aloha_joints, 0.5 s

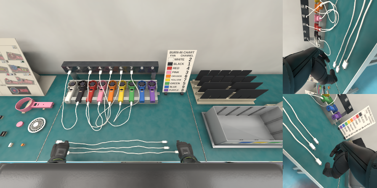R joints -17 56 -63 138 -34 -80 74, 201 -198 55, 1 -21 -98, 100 6 0, 12, tips 15 22 91, 14 56 92, 6 37 62, -8 34 55, -18 33 50. L joints -56 4 19 128 -19 -32 -6, 200 406 57, 3 63 -78, -100 5 0, 14, tips 14 -20 91, 14 -58 92, 5 -36 62, -8 -34 56, -18 -33 50. Torso joints 818. Base. Head 0 56. Camera 119 0 696, 56 0 -83, 0 -100 0
[-0.969, 0.062, 0.336, 2.239, -0.325, -0.553, -0.100, 0.18, 0.014, -0.020, 0.091, 0.014, -0.058, 0.092, 0.005, -0.036, 0.062, -0.008, -0.034, 0.056, -0.018, -0.033, 0.050, -0.295, 0.978, -1.107, 2.400, -0.587, -1.396, 1.290, 0.14, 0.015, 0.022, 0.091, 0.014, 0.056, 0.092, 0.006, 0.037, 0.062, -0.008, 0.034, 0.055, -0.018, 0.033, 0.050, 0.818, 0.000, 0.000, 0.000, 0.000, 0.976]

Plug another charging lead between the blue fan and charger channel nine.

[-0.890, -0.038, 0.355, 2.099, -0.514, -0.458, -0.029, 0.18, 0.014, -0.020, 0.091, 0.014, -0.058, 0.092, 0.005, -0.036, 0.061, -0.008, -0.034, 0.055, -0.018, -0.033, 0.050, -0.390, 0.896, -1.016, 2.293, -0.634, -1.336, 1.309, 0.14, 0.015, 0.022, 0.091, 0.014, 0.056, 0.092, 0.006, 0.037, 0.062, -0.008, 0.033, 0.054, -0.018, 0.033, 0.049, 0.817, 0.000, 0.000, 0.000, 0.000, 0.975]
